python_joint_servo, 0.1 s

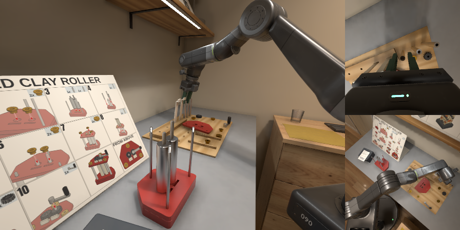R joints 67 60 39 3 66 -11, 306 -715 118, 14 -22 -97, -83 -56 1, 28. Torso joints 424. Base. Camera 561 150 291, -20 -94 -28, -98 19 4
arm.servo_j([1.165, 1.044, 0.681, 0.046, 1.156, -0.199])
arm.gripper.move(0.028)
torso.move(0.424)
base.move(0.000, 0.000, 0.000)

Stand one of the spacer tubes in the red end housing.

arm.servo_j([1.165, 1.045, 0.684, 0.045, 1.153, -0.199])
arm.gripper.move(0.000)
